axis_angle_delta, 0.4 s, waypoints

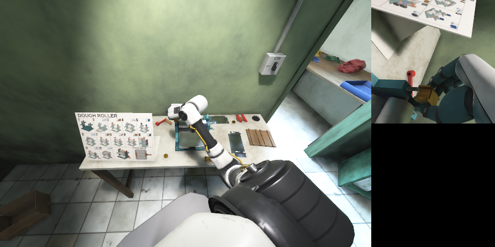R 516 -291 212, 46 -30 -84, 56 83 1, 18, tips 16 31 125, 21 64 127, 3 65 127, -12 77 122, -27 79 109. Base. Head -34 47. Camera 57 -49 720, 56 -38 -73, -56 -83 0

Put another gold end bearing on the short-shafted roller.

position: -0.1 0.0 -0.3; gripper: 0.4; thumb: -0.1 1.6 -0.5; index: 0.0 -0.9 -0.2; middle: 0.1 -0.9 -0.3; ring: 0.0 0.0 0.0; little: 0.0 0.0 0.0
base: 0.0 0.0 0.0
head: 0.1 -0.1
